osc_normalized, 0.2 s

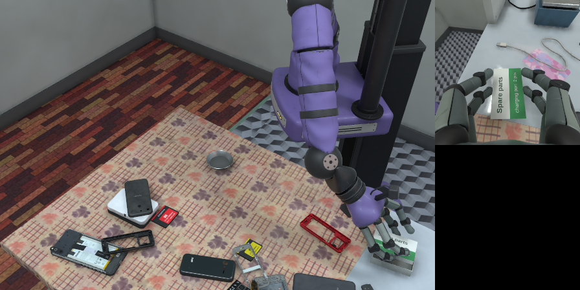R 35 599 68, -64 42 -65, 55 84 0, 45, tips 18 -31 147, 18 30 146, -18 34 147, -18 -34 147. Camera 504 1180 926, -10 -74 -67, -99 13 0

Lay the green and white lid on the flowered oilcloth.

[0.035, -0.042, 0.020, 0.000, -0.001, -0.014, 0.28, 0.000, 0.000, 0.000, 0.000, 0.000, 0.000, 0.000, -0.011, 0.001, 0.000, 0.007, -0.001]
